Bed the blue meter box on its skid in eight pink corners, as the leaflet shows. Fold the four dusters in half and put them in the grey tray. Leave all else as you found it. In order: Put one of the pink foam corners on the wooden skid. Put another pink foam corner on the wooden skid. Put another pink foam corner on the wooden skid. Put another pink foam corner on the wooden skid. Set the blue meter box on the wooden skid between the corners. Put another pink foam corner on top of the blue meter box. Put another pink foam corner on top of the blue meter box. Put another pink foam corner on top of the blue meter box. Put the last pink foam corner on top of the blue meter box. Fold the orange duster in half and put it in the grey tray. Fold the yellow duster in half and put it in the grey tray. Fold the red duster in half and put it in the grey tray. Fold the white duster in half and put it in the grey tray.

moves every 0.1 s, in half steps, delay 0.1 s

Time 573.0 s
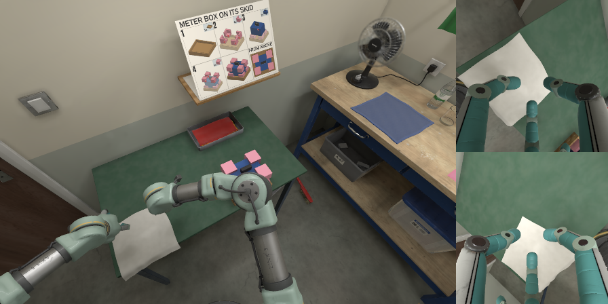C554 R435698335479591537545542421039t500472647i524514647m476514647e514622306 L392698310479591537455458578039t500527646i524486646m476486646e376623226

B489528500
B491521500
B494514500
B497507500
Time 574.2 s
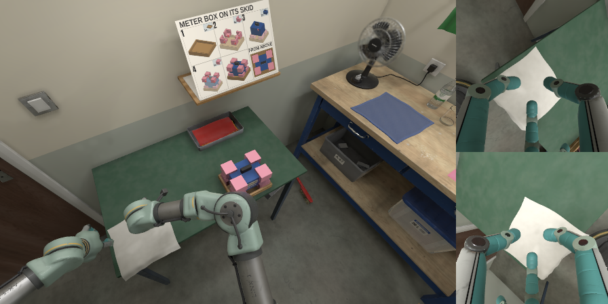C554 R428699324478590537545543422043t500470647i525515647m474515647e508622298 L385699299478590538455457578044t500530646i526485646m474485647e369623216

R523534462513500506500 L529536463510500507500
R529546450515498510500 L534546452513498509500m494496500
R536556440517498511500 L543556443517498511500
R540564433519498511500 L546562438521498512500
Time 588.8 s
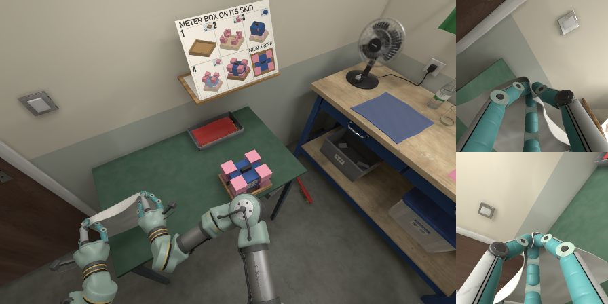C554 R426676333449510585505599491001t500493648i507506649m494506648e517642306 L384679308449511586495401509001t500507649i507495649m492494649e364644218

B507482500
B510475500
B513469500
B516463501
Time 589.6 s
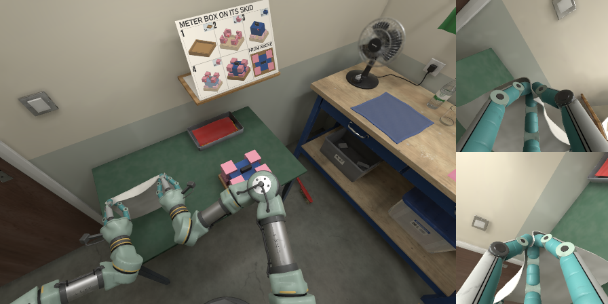C554 R443676356449510585505599492001t500493648i507506649m494506648e535642331 L400679331449511585495401509001t500507649i507495649m492494649e383644243

B525439500
B526436500
B527434501
B528432501
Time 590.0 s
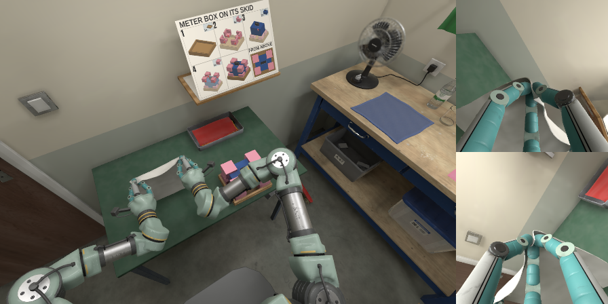C554 R460676378449510585505599491001t500493648i507506649m494506648e553642354 L418679353449511585495401509001t500507649i507495649m492494649e400644265

B528431501
B529430501
B529431501
B528432501
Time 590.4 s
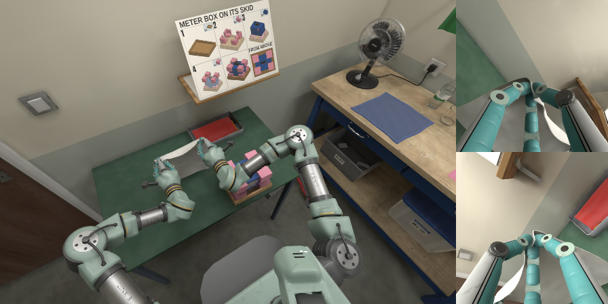C554 R478676403448510585505599491001t500493648i507506649m494506648e571642379 L436678378449511585495401509001t500507649i507495649m492494649e419644290

B527434501
B526436501
B524440500
B523444500
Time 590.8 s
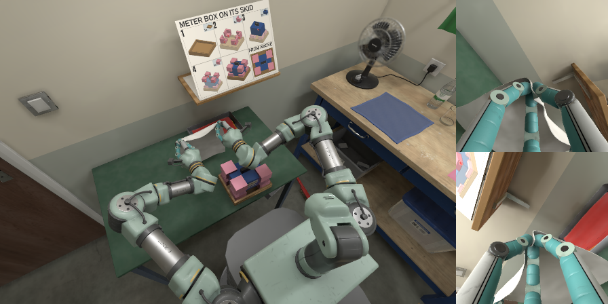C554 R496676427448510585505599491001t500493648i507506649m494506648e589642402 L454679402449511585495401509001t500507649i507495649m492494649e436644313

B521448501
B520453501
B517458501
B515464500
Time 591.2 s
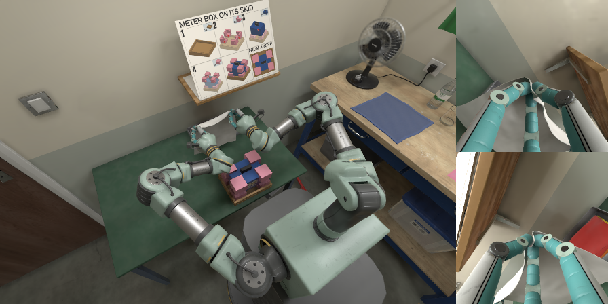C554 R510676445448510585505599491001t500493648i507506649m494506648e601642420 L468678420448511585495401509001t500507649i507495649m492494649e449644330

B512470500
B510477500
B507484501
B504491500
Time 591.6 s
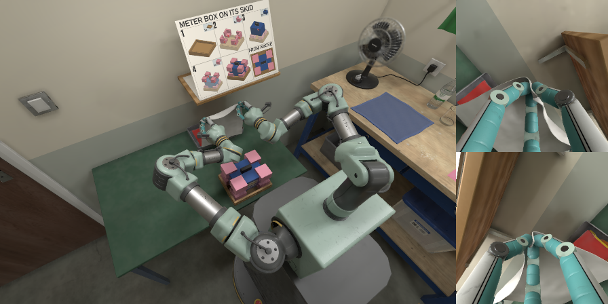C554 R517676455448510585505599491001t500493648i507506649m494506648e608642429 L475678430448511585495401509001t500507649i507495649m492494649e456644339

hold
hold
hold
hold
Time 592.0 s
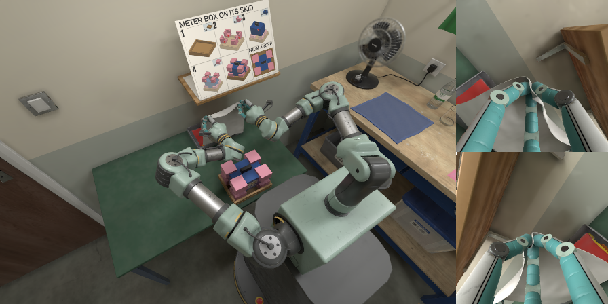C554 R517676456448510585505600492001t500493648i507506649m494506648e608642429 L476678431448511585495401509001t500507649i507495649m492494649e456644340

hold
hold
hold
hold
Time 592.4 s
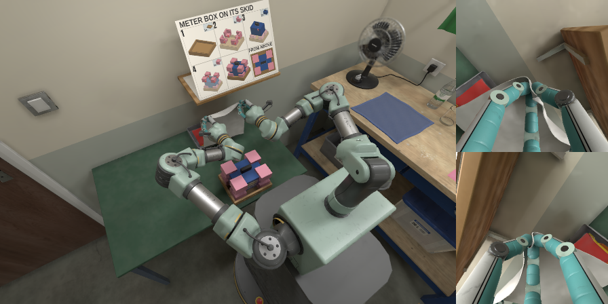C554 R518676456448510585505599491001t500493648i507506649m494506648e608642429 L476679431448511585495401509001t500507649i507495649m492494649e456644340

hold
hold
hold
hold
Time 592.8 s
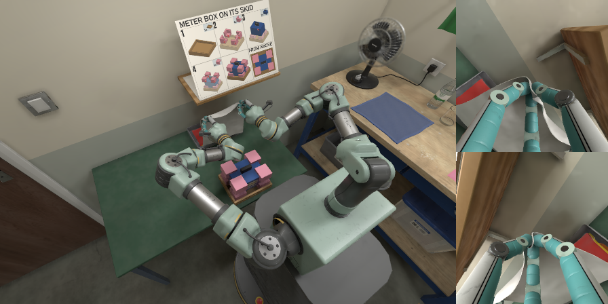C554 R518676456448510585505599492001t500493648i507506649m494506648e608642429 L476679431448511585495401509001t500507649i507495649m492494649e456644340

hold
hold
hold
hold
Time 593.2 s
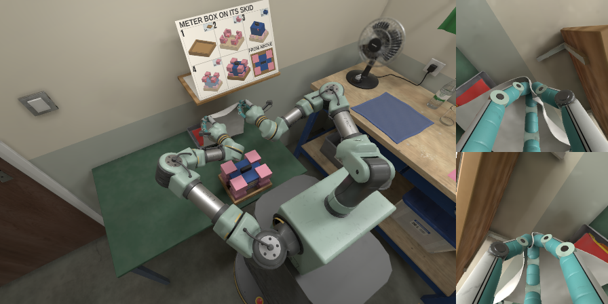C554 R518676456448510585505599491001t500493648i507506649m494506648e608642429 L476679431448511585495401509001t500507649i507495649m492494649e456644340

hold
hold
hold
hold
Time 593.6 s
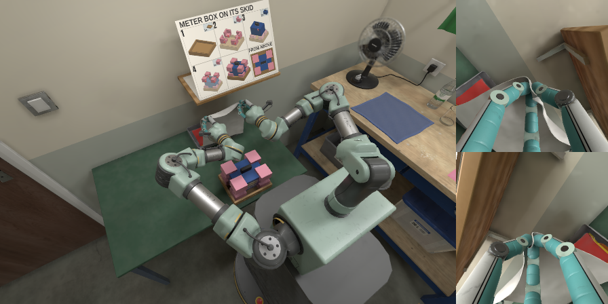C554 R518676456448510585505599491001t500493648i507506649m494506648e608642429 L476679431448511585495401509001t500507649i507495649m492494649e456644340

hold
hold
hold
hold
R495498506 L497496505
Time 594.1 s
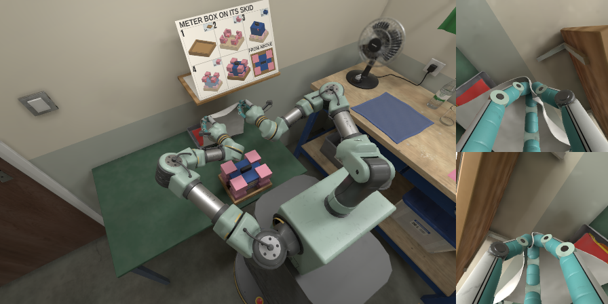C554 R518676456448510585505599491001t500493648i507506649m494506648e608642429 L476679431448511585495401509001t500507649i507495649m492494649e456644340

R489498519 L493496514
R485498526 L489496522
R483498530 L489498523
R484498528 L489496523
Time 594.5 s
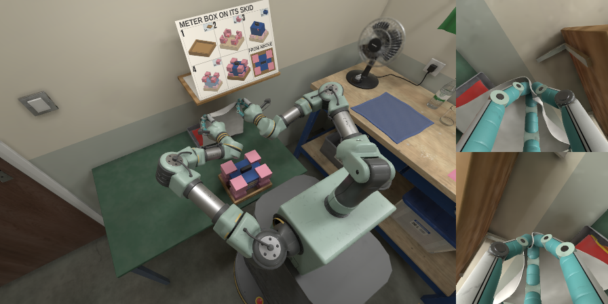C554 R515676461448510585505599491001t500493648i507506649m494506648e607642429 L474678435448511585495401509001t500507649i507495649m492494649e457644341

R484498528500502500500 L489496522
R487498527 L489498522
R485500526 L490498520
R489506517498500499500 L493504514498502499500
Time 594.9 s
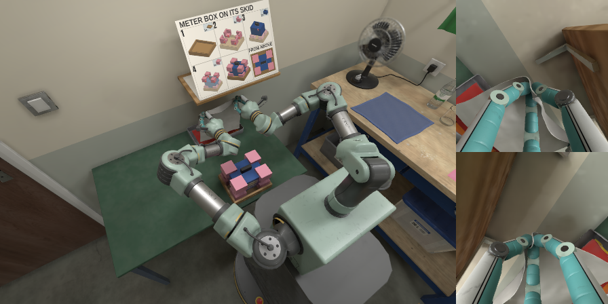C554 R512677466449510585505599491001t500493648i507506649m494506648e605642429 L472678439448510585495401509001t500507649i507495649m492494649e458643342

R495512506496500498500 L497512505496502498500
R500516500495500497500 L500516500496500498500
R503518499495500497500 L501518498495500496500
R503518499495500497500 L501518498
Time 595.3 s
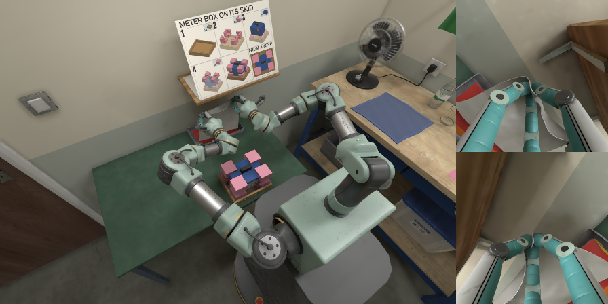C554 R511680467449513585507599489001t500493648i507506649m494506648e605643429 L471681440449513585494401511001t500507649i507495649m492494649e458644343

R501520498495500497500e494502499 L501516498495500497500
R501518498495500497500 L502518496495500497500
R499518497495500496500 L500516500495500497500e507498508
R497516505495500496500 L494518508495500497500
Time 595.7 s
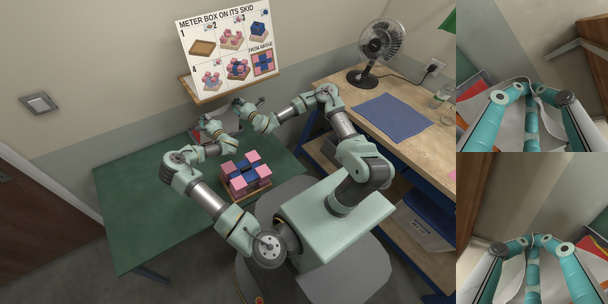C554 R511684468449517584509599485001t500493648i507506649m494506648e604643429 L471685440449517585491401515001t500507649i507495649m492494649e459645343

R491518513495500497500 L488516521495500497500
R488518521493500496500 L482518527494500495500
R487520522493500496500 L482520531494500495500
R484522528492500494500 L480522532492500494500
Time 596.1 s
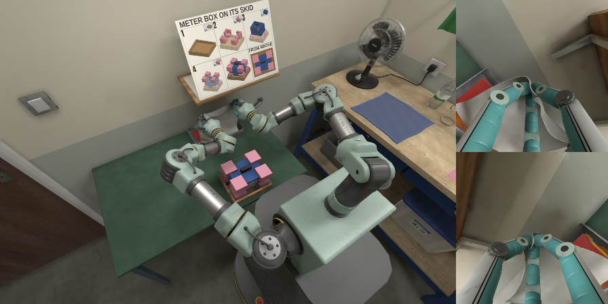C554 R509688471450521584511598482000t500493648i507506649m494506648e602644429 L468689445450521584489402518001t500507649i507495649m492494649e460645345

R480524532491500496500 L478524536489500495500
R477524538489500495500 L476524540489500495500
R477524538489500495500 L476524540491500496500
R478522536492500494500 L478524536492500494500
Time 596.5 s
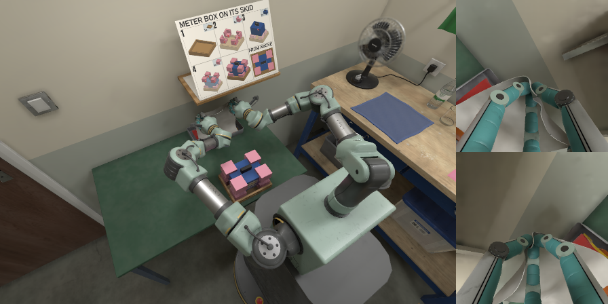C554 R505693478451528582514596475000t500493648i507506649m494506648e598645428 L464694453450528582486404524001t500507649i507495649m492494649e463646348

R480522532492500494500 L480522532492500494500
R481520529494500495500 L482520531491500496500
R484520528493500496500 L481516529493500496500
R486518524493500496500 L485516526493500496500
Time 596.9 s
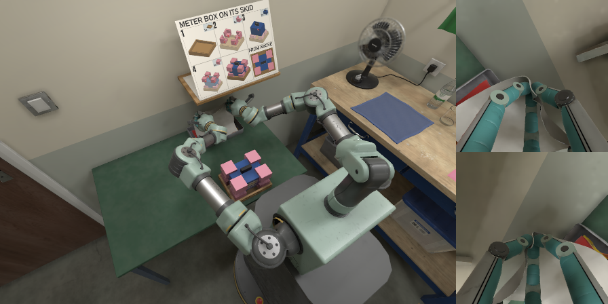C554 R501698484452534581517594471000t500493648i507506649m494506648e593647427 L460699459451534580483406529001t500507649i507495649m492494649e466648351

R487516522493500496500 L487514522495500497500
R489510519495500497500 L489512519495500497500
R490508515495500497500e471504490 L489510517495500496500
R494506513 L492506512
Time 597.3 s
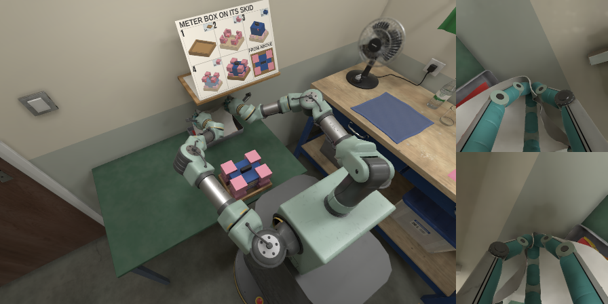C554 R499701488453538579519593467000t500493648i507506649m494506648e589648425 L457702463452538579481407533001t500507649i507495649m492494649e469650354

R494504508 L494504508498500499500
hold
hold
hold
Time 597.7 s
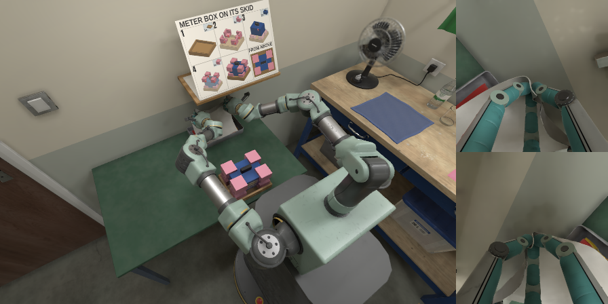C554 R498702490453539579520592467000t500493648i507506649m494506648e588648425 L456703465452539579480408534001t500507649i507495649m492494649e470650355

hold
hold
hold
R504498497 L499498497
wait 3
R502496496 L502496496
R500496500498500499500 L499498497498500499500
R496494505 L496500500497500496500
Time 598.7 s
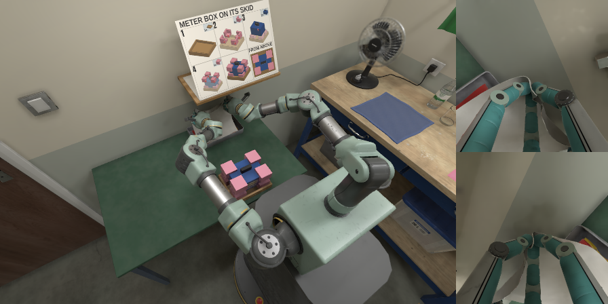C554 R498702490453539579520592466000t500493648i507506649m494506648e588648425 L456703465452539579480408534001t500507649i507495649m492494649e470650355

R490498511497500496500 L493508505495500496500
R487506514495500496500 L490518511494500495500e517522515
R487518514492498494500e473528491 L489528513491500496500e520532514
R491528509490498493500e477536493 L490532511489500495500
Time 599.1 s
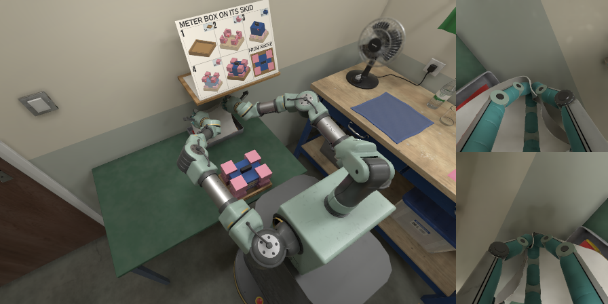C554 R496703492454542578522591464000t500493648i507506649m494506648e584650424 L454706467454544577477410537001t500507649i507495648m492494649e472653356

R496534505487500494500 L494532508489500495500
R497536501487500494500 L497530505490500493500
R501536498487500494500 L500530500488500492500
R503536495488500492500e481530493 L502530496488500492500
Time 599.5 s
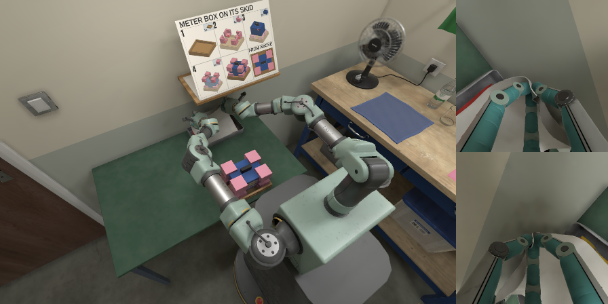C554 R495711493455550574526586457000t500493648i507506649m494506648e581654422 L453713468456551574474414543001t500507649i506495648m492494649e475656359

R508534488488500492500e489530495 L505526489487500494500e511522505
R512526479487500491500e496518498 L510518480487500494500e499514497
R519516471488500492500 L517510470488500492500e488504492
R520508463488500492500 L519504465488500492500
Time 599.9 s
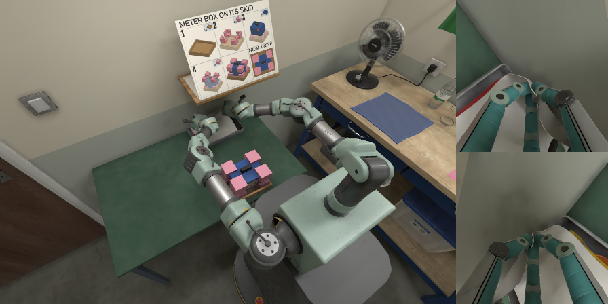C554 R496716491458558570530581450000t500493648i507506649m494506648e582656423 L455718466458558570470419550001t500507649i506495648m492494649e474657358

R524506460488500492500 L520504463490500493500
R524506460487500494500 L520504463489500495500
R523510462489500495500 L519508465489500495500
R521514466489502495500 L519512465489500495500
